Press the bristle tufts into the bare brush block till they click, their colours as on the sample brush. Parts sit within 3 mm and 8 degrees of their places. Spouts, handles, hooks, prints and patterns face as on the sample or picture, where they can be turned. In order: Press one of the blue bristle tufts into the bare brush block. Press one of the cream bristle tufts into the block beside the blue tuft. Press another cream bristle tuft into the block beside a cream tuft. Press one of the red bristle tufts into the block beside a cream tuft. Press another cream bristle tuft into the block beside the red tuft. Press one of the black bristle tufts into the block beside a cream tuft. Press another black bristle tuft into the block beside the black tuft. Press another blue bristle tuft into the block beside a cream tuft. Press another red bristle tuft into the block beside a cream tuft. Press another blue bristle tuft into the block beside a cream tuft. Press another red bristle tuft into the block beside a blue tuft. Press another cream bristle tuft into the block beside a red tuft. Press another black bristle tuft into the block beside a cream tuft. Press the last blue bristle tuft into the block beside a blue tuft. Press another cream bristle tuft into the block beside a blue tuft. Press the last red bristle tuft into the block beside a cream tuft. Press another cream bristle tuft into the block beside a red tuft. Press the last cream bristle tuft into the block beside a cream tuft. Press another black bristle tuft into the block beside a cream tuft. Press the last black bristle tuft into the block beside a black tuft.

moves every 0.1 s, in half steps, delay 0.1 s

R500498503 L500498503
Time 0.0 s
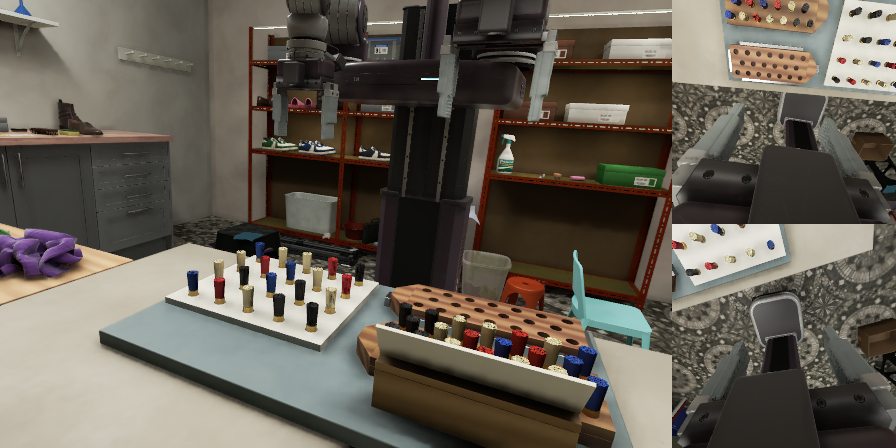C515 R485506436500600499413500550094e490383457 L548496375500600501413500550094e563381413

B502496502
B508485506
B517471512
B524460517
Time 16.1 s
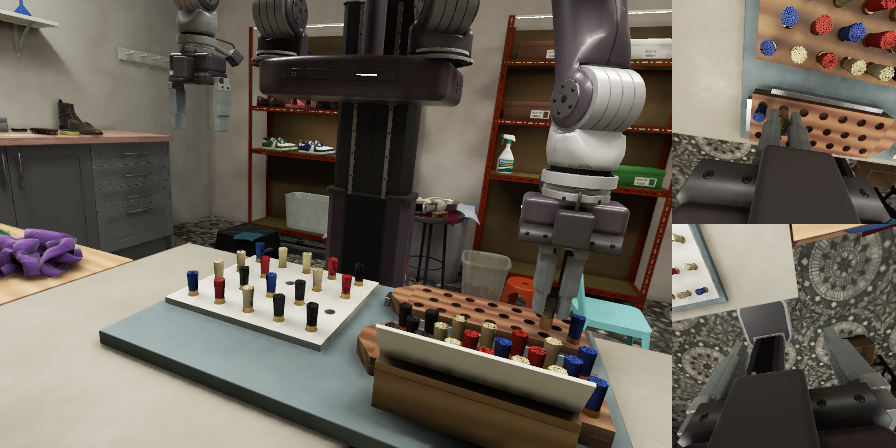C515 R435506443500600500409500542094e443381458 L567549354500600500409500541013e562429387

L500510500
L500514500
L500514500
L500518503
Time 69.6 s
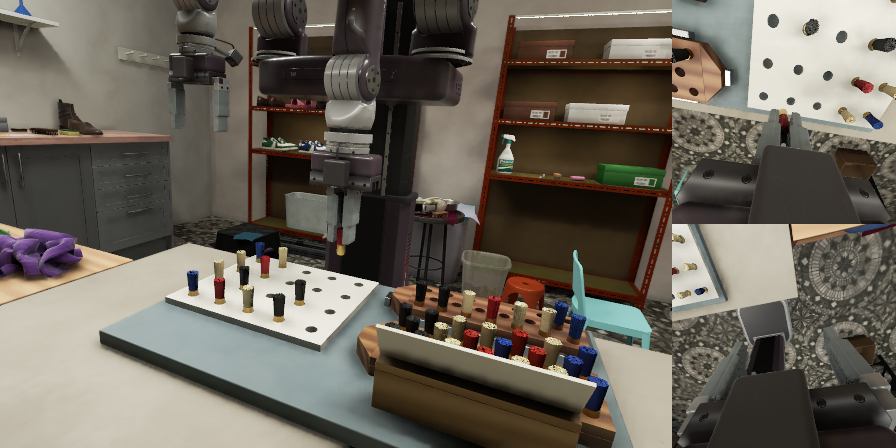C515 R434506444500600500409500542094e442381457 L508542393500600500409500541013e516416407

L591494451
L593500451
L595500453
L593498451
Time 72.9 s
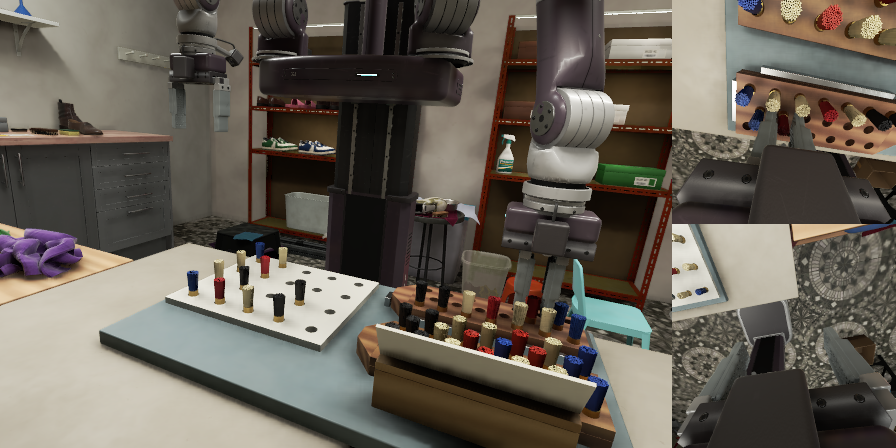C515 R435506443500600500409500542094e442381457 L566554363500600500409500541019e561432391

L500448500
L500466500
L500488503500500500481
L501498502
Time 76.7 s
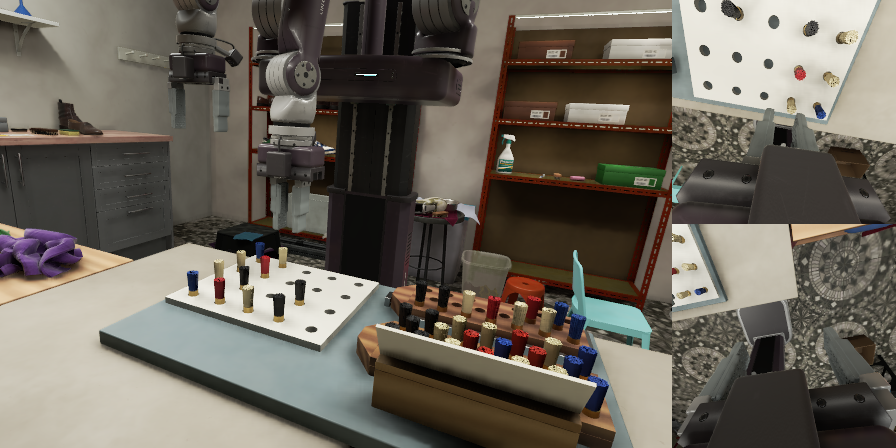C515 R434506443500600500409500542094e442381457 L483543404501600499409501541025e499419419

L455544523
L477550512
L492546503
L498536501
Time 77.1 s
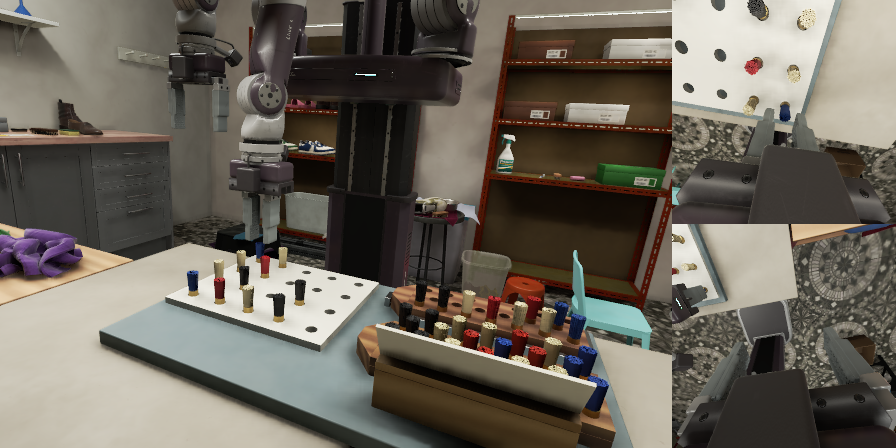C515 R434506443500600500409500542094e442381457 L472552410501600500409501541025e492428424

L501518502
hold
hold
L503500500501500502475
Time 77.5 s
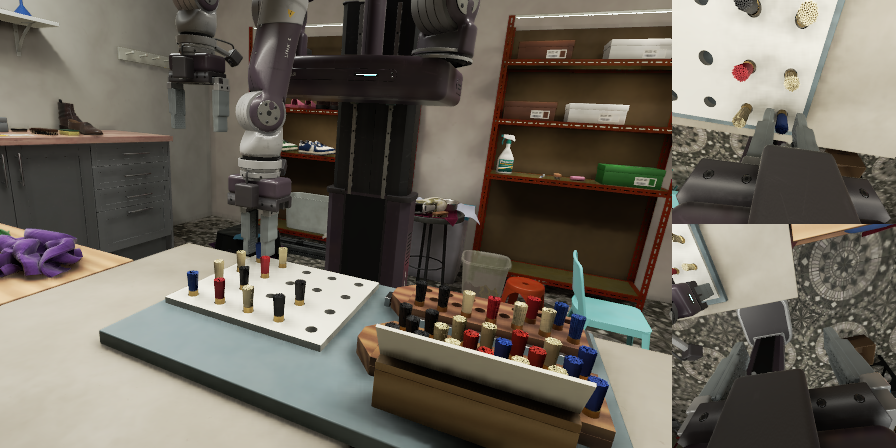C515 R434506443500600500409500542094e442381457 L472557410501600500409501541025e491433423

hold
hold
hold
L501494502
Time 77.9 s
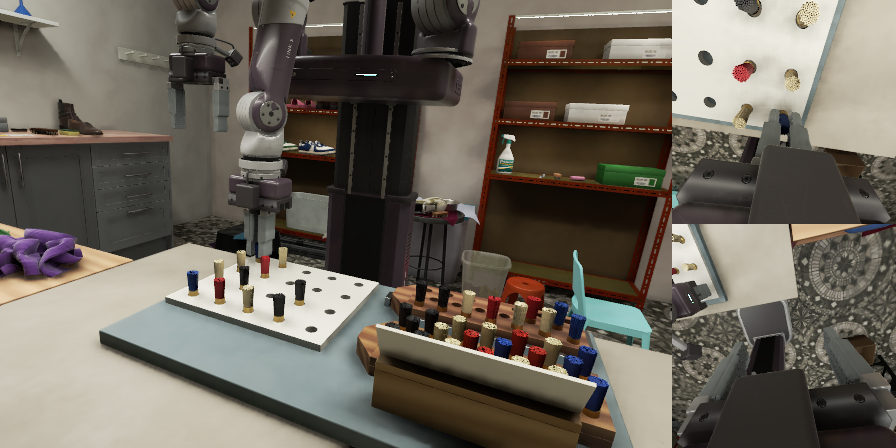C515 R434506443500600500409500542094e442381457 L472557410500600500409500541013e491433423

L501478502
L503460500
L512438496
L526428491
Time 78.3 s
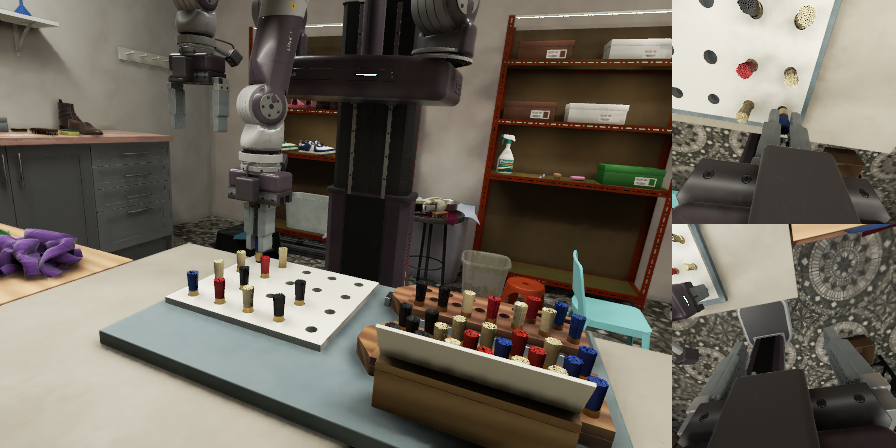C515 R434506443500600500409500542094e442381457 L472553410500600500409500541013e492429423

L551438478
L574460463
L591482455499500498500
L598494451
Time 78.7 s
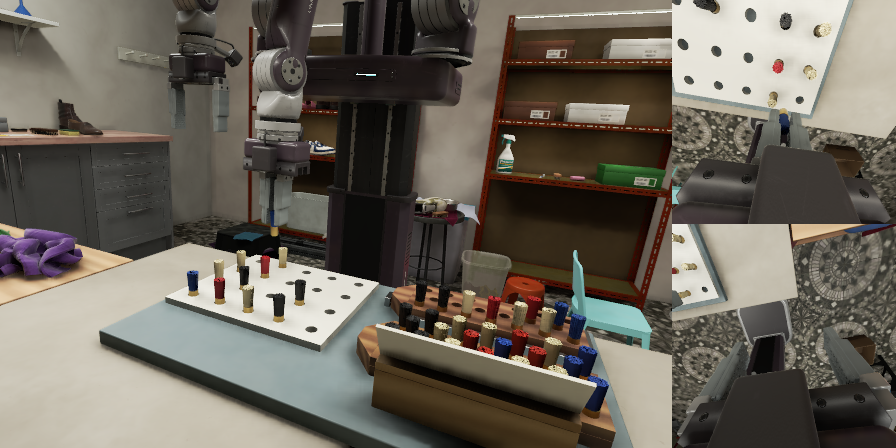C515 R434506444500600500409500542094e442381457 L481541405499600500409499541013e499417420

L602500450
L602498450
L601500451
L601500451
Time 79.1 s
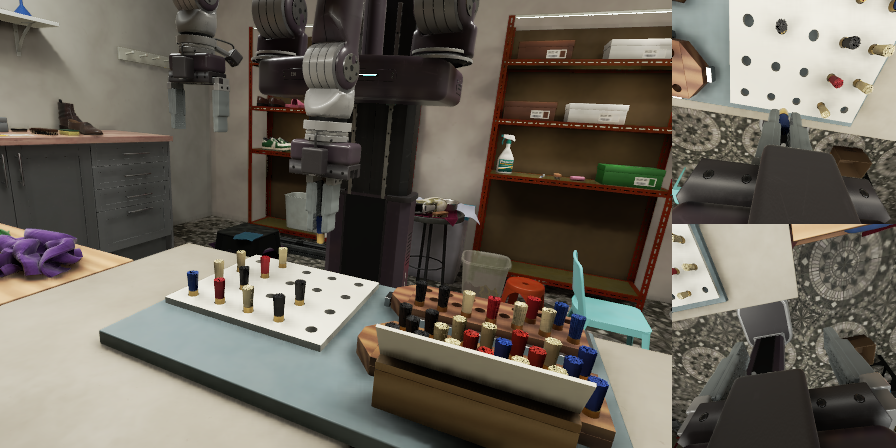C515 R434506443500600500409500542094e442381457 L501540395499600500409499541013e512414410

L602500450
L602498450
L599498450
L599498450
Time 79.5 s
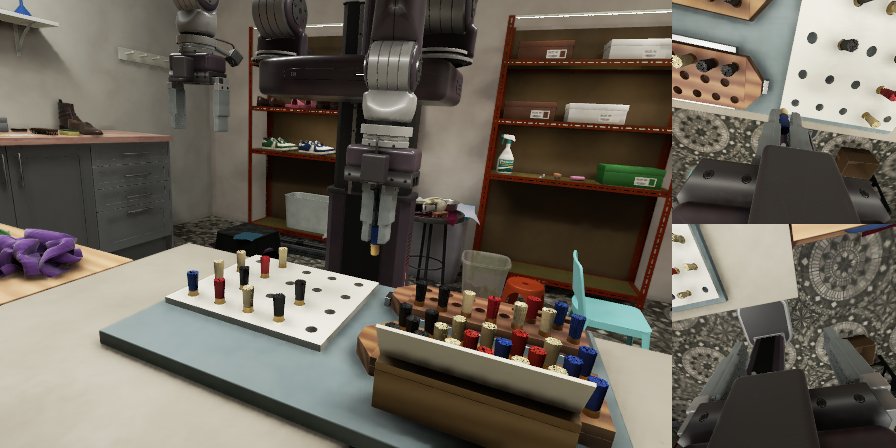C515 R435506443500600500409500542094e442381457 L521540385499600500409499541013e527414402

L601500451
L602500450
L602502450
L597506454
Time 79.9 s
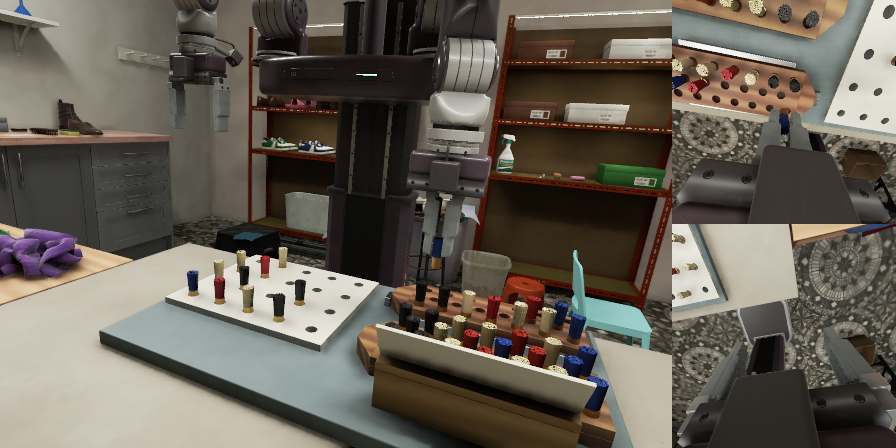C515 R435506443500600500409500542094e442381457 L541540375499600500409499541013e544416396

L580518461
L559530472
L535538484
L517536493
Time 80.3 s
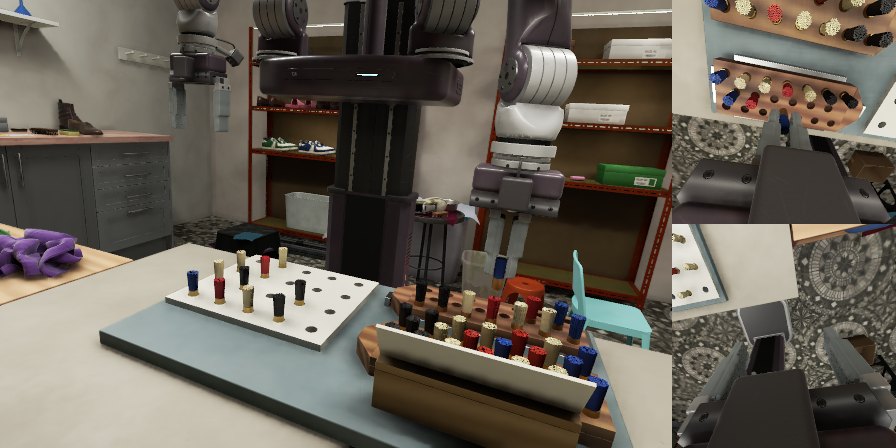C515 R435506443500600500409500542094e442381457 L557544366499600501409499541013e555421393

L504522499
L500508500499500498500
hold
hold
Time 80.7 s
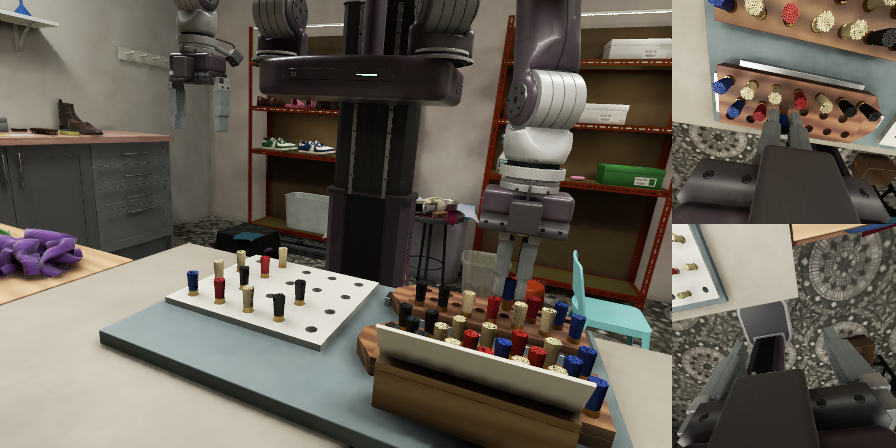C515 R435506443500600500409500542094e442381457 L559549365500600500409500541013e557426392

L500498503
L500502503
L501508504
L502512503
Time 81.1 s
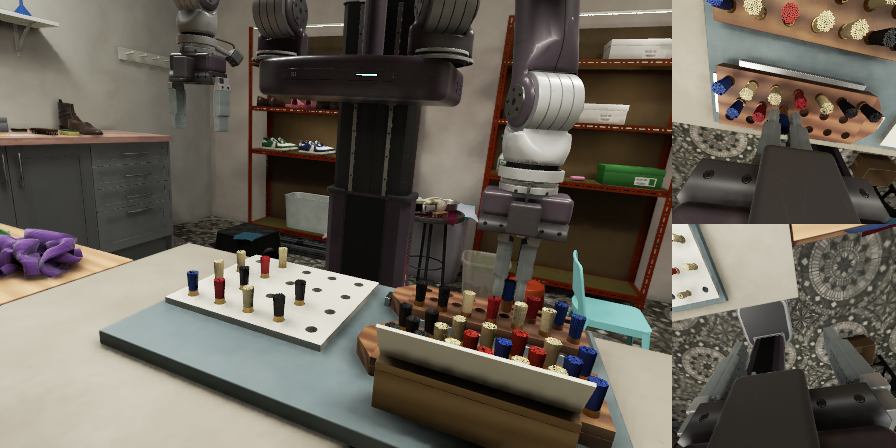C515 R435506443500600500409500542094e442381457 L559550365500600500409500541013e557427392

L501514502
L500514503
L498510501
L500506503
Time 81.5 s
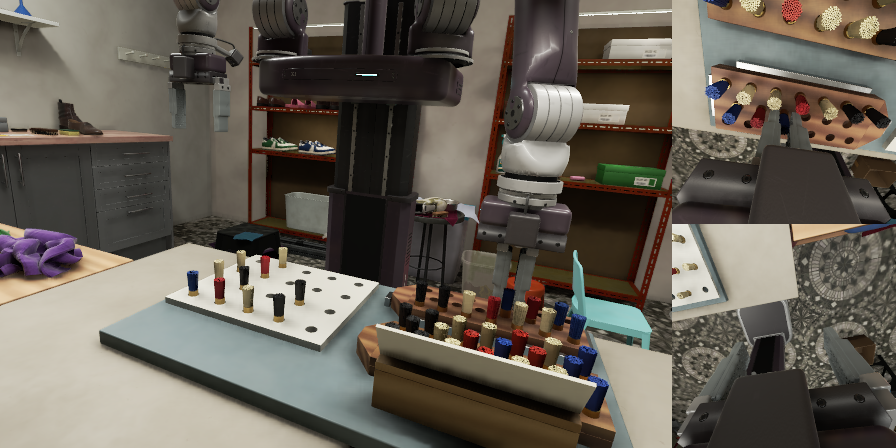C515 R435506443500600500409500542094e442381457 L560553365500600500409500541013e557430391

hold
hold
L500500503500500500510
L500500503500500500506
hold
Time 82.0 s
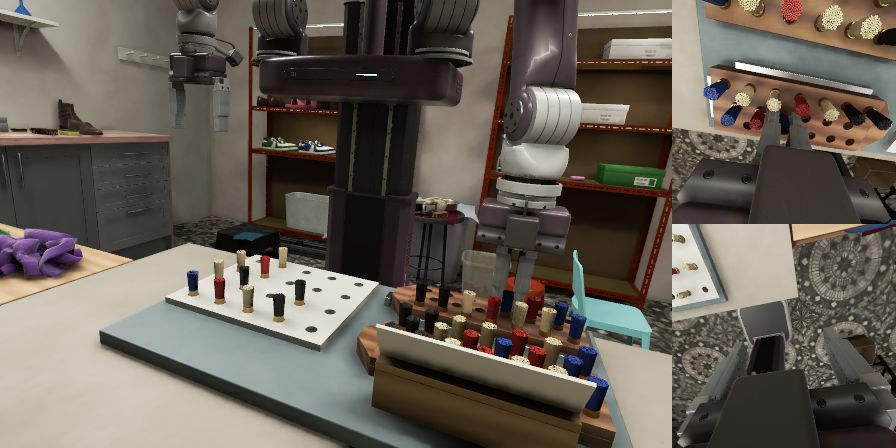C515 R435506443500600500409500542094e442381457 L559553365500600500409500541017e557430391

hold
L500482503
L500454503
L501446502
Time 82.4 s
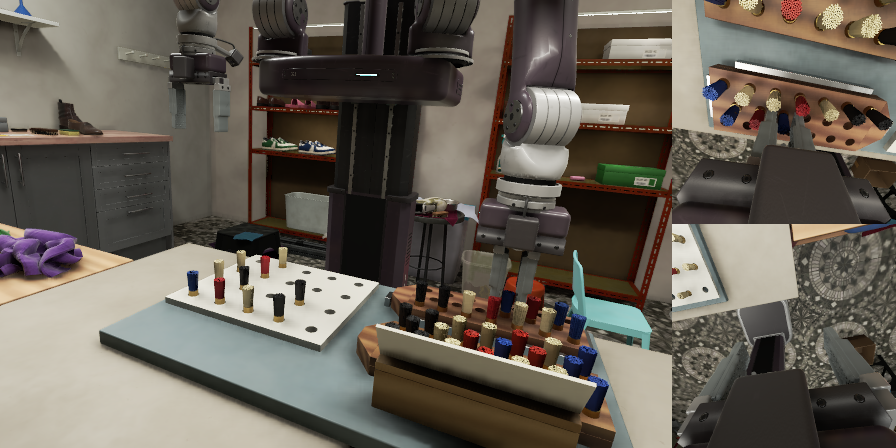C515 R435506443500600500409500542094e442381457 L559553366500600500409500541019e557429391

L500466500
L500488500500500500481
L500500500
L500504500
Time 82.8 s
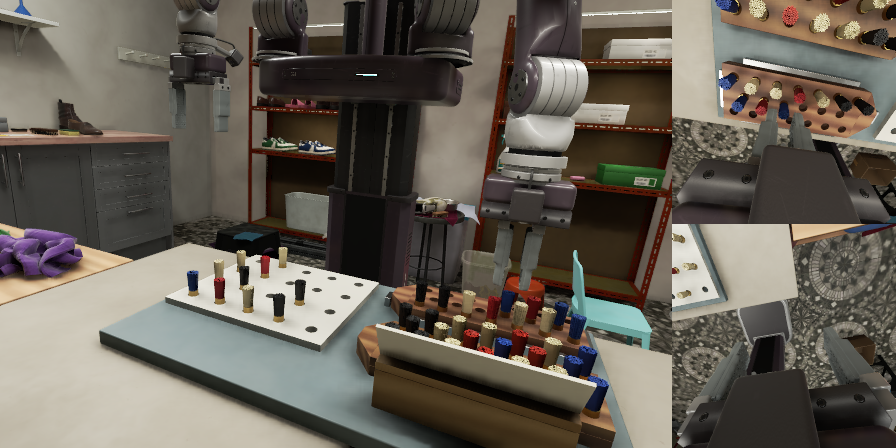C515 R435506443500600500409500542094e442381457 L560546365500600500409500541005e557423392

L500504503
L500506503
L500512503
L500516503
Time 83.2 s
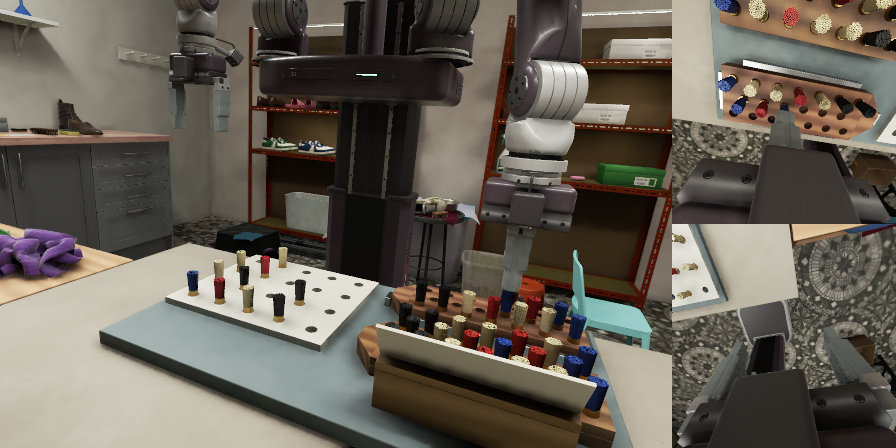C515 R435506443500600500409500542094e442381457 L560547365500600500409500541000e557424392

L501518502
L501522502
L501530502
L501532502
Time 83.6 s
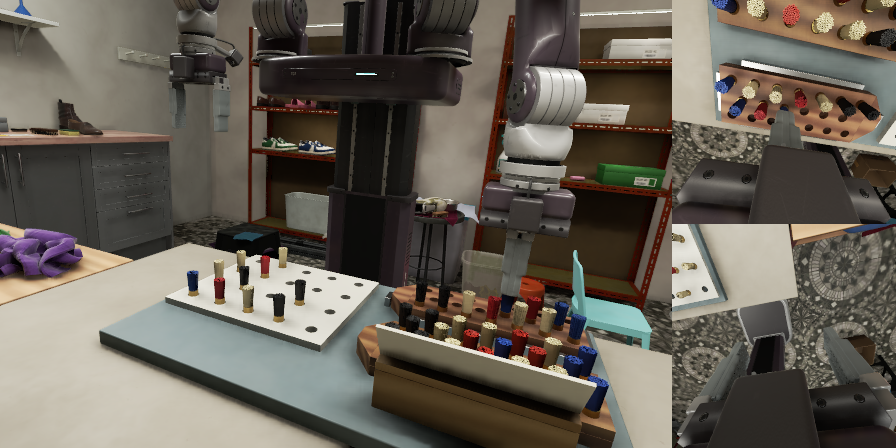C515 R434506444500600499409500542094e442381457 L560548365500600499409500541000e557426392

L501534502
hold
hold
L501502502
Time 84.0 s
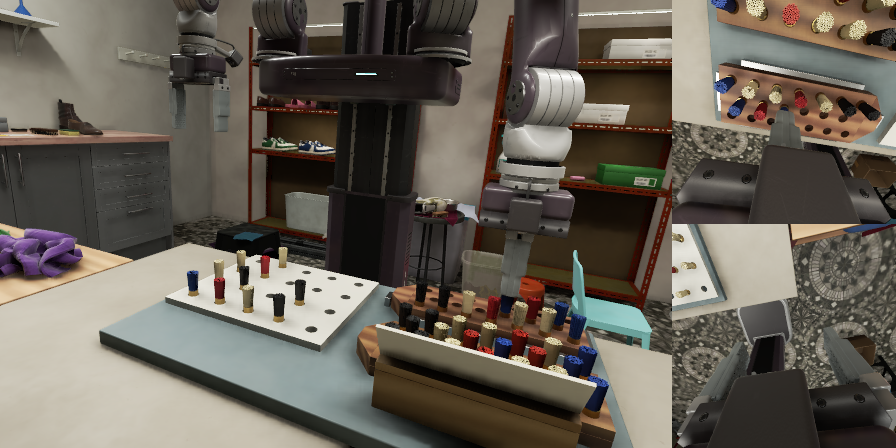C515 R434506444500600499409500542094e442381457 L560548365500600499409500541000e557427391

L498476501
L491464504
L477468512
L451480524
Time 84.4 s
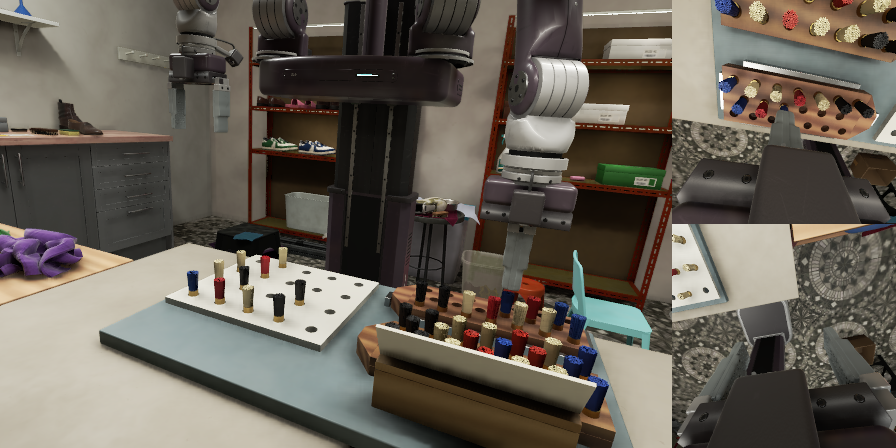C515 R435506443500600500409500542094e442381457 L559545365500600500409500541000e556422393

L428486530500500500525
L409492532
L402498532
L398500537
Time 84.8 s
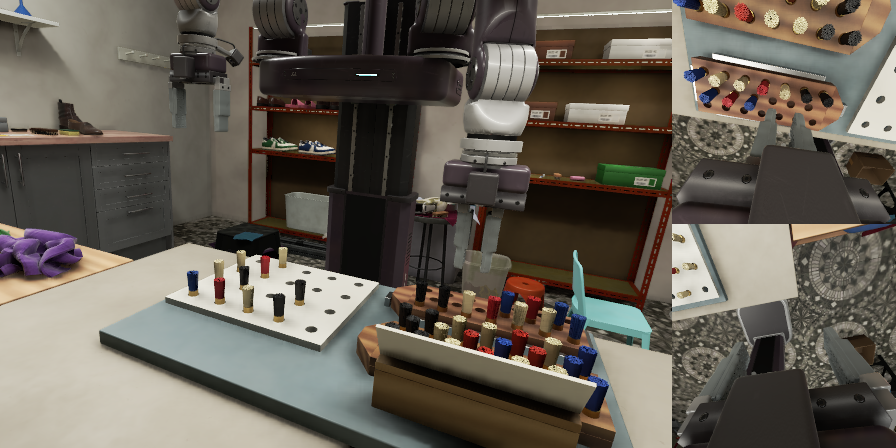C515 R435506444500600500409500542094e442381457 L546542370500600499409501541025e546419394

L397498538
L397498538
L397498538
L397500538
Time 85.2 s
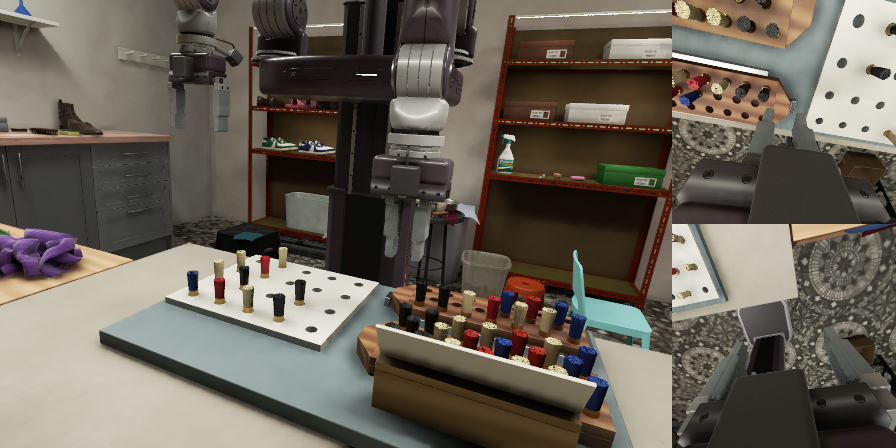C515 R435506443500600500409500542094e442381457 L525542377501600499409501541025e530418398

L397500538
L398500537
L397498536
L397500536
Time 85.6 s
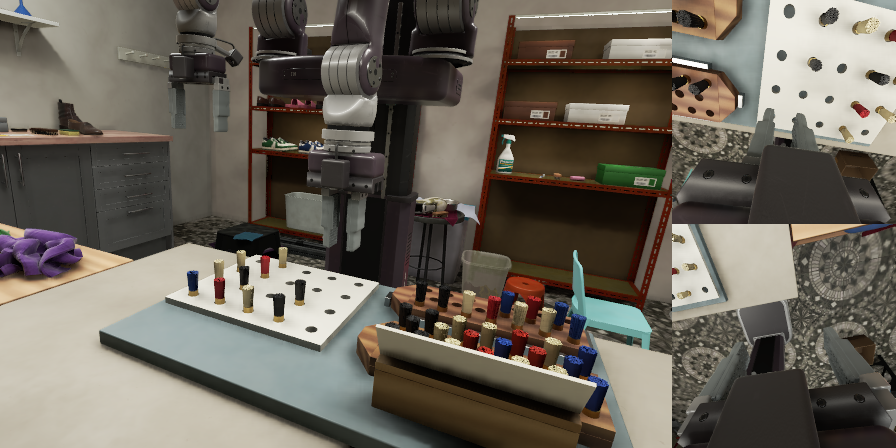C515 R435506443500600500409500542094e442381457 L503542384501600499409501541025e515418405

L400506536
L414518531
L432532525
L457544516
